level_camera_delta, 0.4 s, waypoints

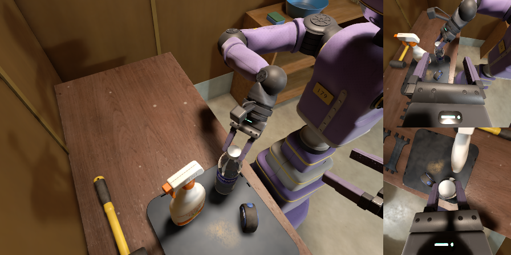R 103 478 277, -39 74 -55, -82 -1 57, 32. L 242 329 162, -56 33 76, 82 9 56, 68. Camera 720, 0 81 59, 100 -1 0

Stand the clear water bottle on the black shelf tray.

R501511499500499500468 L500500500500500500500
